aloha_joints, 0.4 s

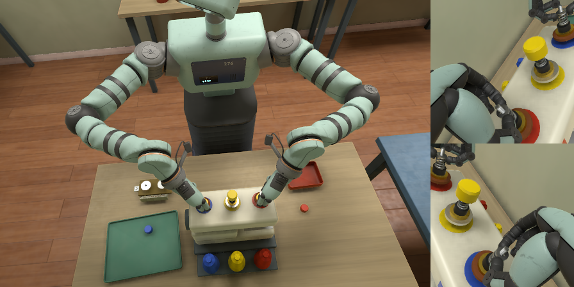R joints 86 59 -59 100 102 -69 56, 568 -85 237, -13 21 -97, 87 50 0, 5, tips 15 26 90, 16 49 91, 5 37 62. L joints 82 56 -53 100 101 -75 56, 568 81 237, -13 -21 -97, -86 51 0, 5, tips 15 -25 90, 15 -49 91, 5 -36 62. Torso joints 185. Base. Camera 817 -31 903, -55 -1 -83, 7 100 -6
[1.427, 0.981, -0.923, 1.742, 1.757, -1.302, 0.977, 0.06, 0.015, -0.025, 0.090, 0.015, -0.049, 0.091, 0.005, -0.036, 0.062, 1.498, 1.034, -1.036, 1.753, 1.775, -1.210, 0.970, 0.06, 0.015, 0.026, 0.090, 0.016, 0.049, 0.091, 0.005, 0.037, 0.062, 0.185, 0.000, 0.000, 0.000]

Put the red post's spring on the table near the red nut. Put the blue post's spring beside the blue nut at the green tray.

[1.429, 0.982, -0.922, 1.741, 1.761, -1.304, 0.978, 0.00, 0.016, -0.032, 0.088, 0.017, -0.043, 0.089, 0.005, -0.036, 0.058, 1.501, 1.034, -1.035, 1.751, 1.779, -1.213, 0.970, 0.00, 0.016, 0.032, 0.088, 0.016, 0.044, 0.089, 0.005, 0.037, 0.057, 0.185, 0.000, 0.000, 0.000]
